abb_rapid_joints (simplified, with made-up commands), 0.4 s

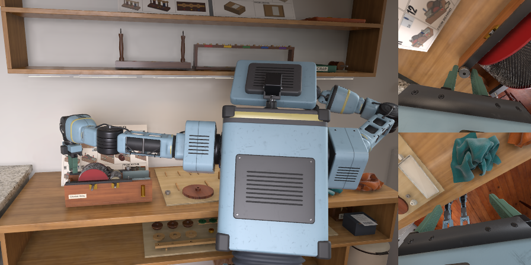R joints 138 49 -85 119 -64 102 -106, 381 -205 280, 0 0 -100, 0 -100 0, 110. L joints 90 96 -66 49 91 -92 89, 238 831 126, -1 1 -100, -70 -72 0, 30. Torso joints 433. Base. Camera -1116 146 654, 97 9 -24, 10 -99 2
T_ROB_R: MoveAbsJ [138.1,48.9,-84.7,119.5,-63.7,102.2,-105.8], v10, fine, tool0;
T_ROB_R: g_MoveTo 110.0;
T_ROB_L: MoveAbsJ [90.1,96.4,-66.1,49.3,90.9,-92.1,89.3], v10, fine, tool0;
T_ROB_L: g_MoveTo 30.4;
Set_torso [433.4];
Set_base [0.0,0.0,0.0];

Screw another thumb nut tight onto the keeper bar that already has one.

T_ROB_R: MoveAbsJ [138.2,49.0,-84.6,119.5,-63.7,102.2,-105.8], v10, fine, tool0;
T_ROB_L: MoveAbsJ [87.9,96.5,-64.6,48.9,91.8,-91.8,139.1], v30, fine, tool0;
T_ROB_L: g_MoveTo 29.9;
